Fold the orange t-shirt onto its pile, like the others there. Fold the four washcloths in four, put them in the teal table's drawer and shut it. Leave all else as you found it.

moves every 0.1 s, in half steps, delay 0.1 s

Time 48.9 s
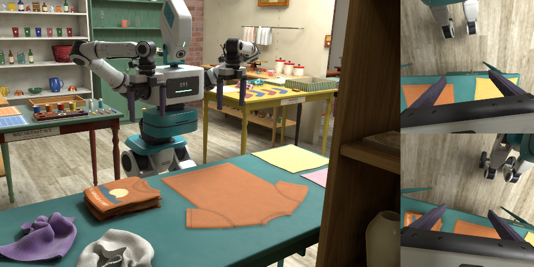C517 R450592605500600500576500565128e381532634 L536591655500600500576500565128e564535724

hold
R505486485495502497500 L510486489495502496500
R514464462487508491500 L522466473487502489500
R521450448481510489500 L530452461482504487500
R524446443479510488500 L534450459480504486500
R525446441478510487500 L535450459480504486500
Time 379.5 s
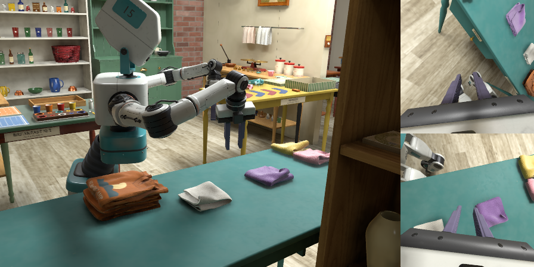C517 R532609572503595532598491516036e472568509 L518613686498590456497456410036e458573755

R501500503 L499500502
hold
hold
hold
L505512498499508488514
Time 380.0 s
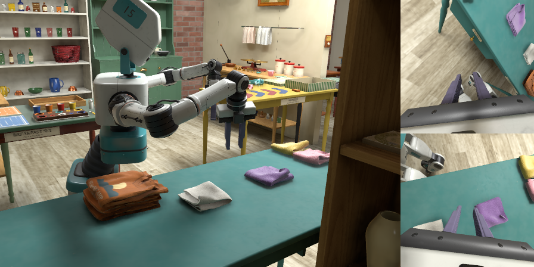C517 R533609573503595532598491516036e473568509 L518613687499590456497456410036e458573755

L509524495495516478500
L511530492495518473500
L514532489495518473500
L519534485495518473500
L520536481495518473500
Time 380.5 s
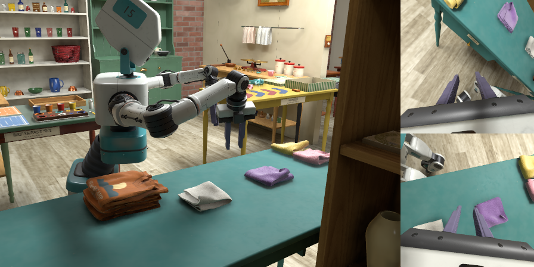C517 R533609572503595532598491516036e473568509 L521620685511588453475457413050e454577758

L521536479495518473500
L522538477495518473500
L524540474494518472500
L525542472494518472500
L525542472495518473500
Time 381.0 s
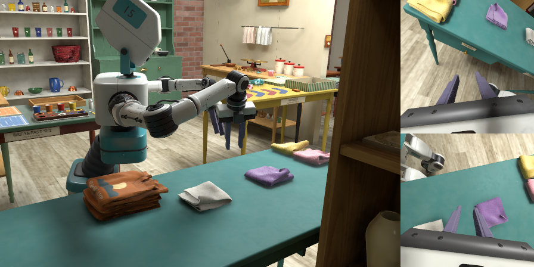C517 R533609572503595532598491516036e473568509 L528630678523581446450463422050e452585759

L526544470497518474500
L527548467497516474500
L529550463500516473500
L535552457502514474500
L537556451502514474500
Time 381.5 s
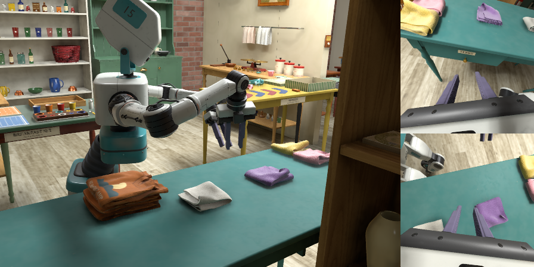C517 R533609572503595532598491516036e473568509 L535643669533573441430477432050e453594756

L540560446502514474500
L542560442502514474500
L543562439502514474500
L541560440502514477500e529536450
L527538462501508485500
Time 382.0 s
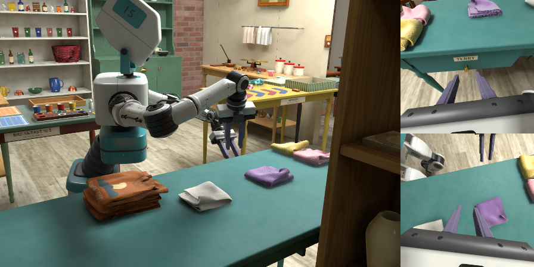C517 R533609572503595532598491516036e473568509 L547660654541566437418496443050e461606746

L511512487
L502500501
hold
L501502498
L509512487
L517524475
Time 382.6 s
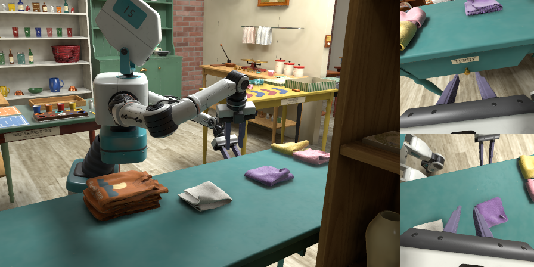C517 R533609572503595532598491516036e473568509 L549663651543564436417500444050e463609741

L518528473
L516526477
L511518483
L508512488
L505506494
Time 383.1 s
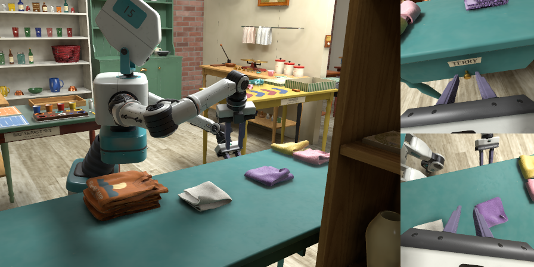C517 R533609572503595532598491516036e473568509 L553669645542564436417499445050e467612734

L502502496
hold
hold
L500500500500500500460
L500500500500500500460
L500500500500500500460
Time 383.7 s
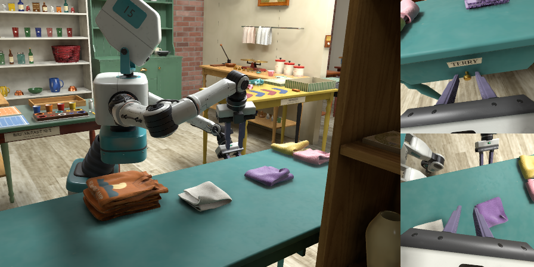C517 R533609572503595532598491516036e473568509 L554670644542564436417500444048e468612733

L500500500500500500463
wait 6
L500500504
L496500509
L492500516
L490500520
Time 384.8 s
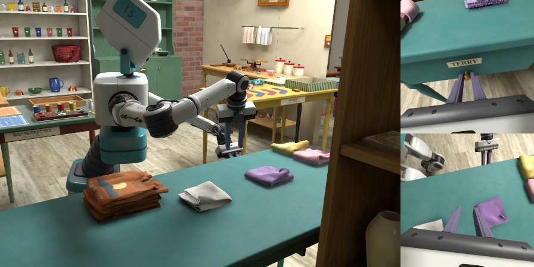C517 R533609572503595532598491516036e473568509 L554670644542564436417500444022e467612733

L485500526
L482500533
L477500538
L475500541
L473500547
